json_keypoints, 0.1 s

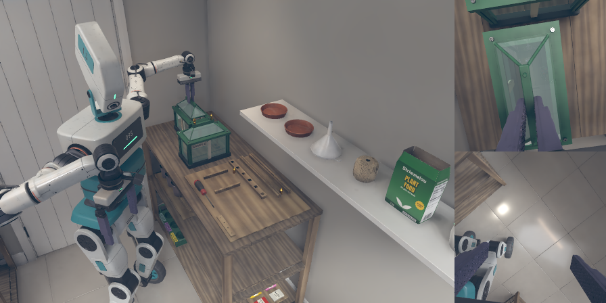R 320 -349 342, 0 0 -100, 0 -100 0, 128. L 79 735 237, 0 0 -100, -68 -74 0, 13. Base. Camera 888 -999 1159, -26 79 -56, 95 32 0
{"right": {"points": [320.3, -348.5, 462.1, 320.4, -274.6, 342.1, 320.3, -422.6, 342.2]}, "left": {"points": [78.9, 735.4, 356.6, 67.7, 722.7, 236.6, 90.3, 747.4, 236.5]}, "base": [0.0, 0.0, 0.000]}

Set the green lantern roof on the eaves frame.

{"right": {"points": [320.3, -348.9, 462.0, 320.3, -274.9, 342.0, 320.3, -422.9, 342.1]}, "left": {"points": [78.8, 735.4, 353.0, 72.2, 727.8, 233.0, 85.7, 742.5, 233.0]}}
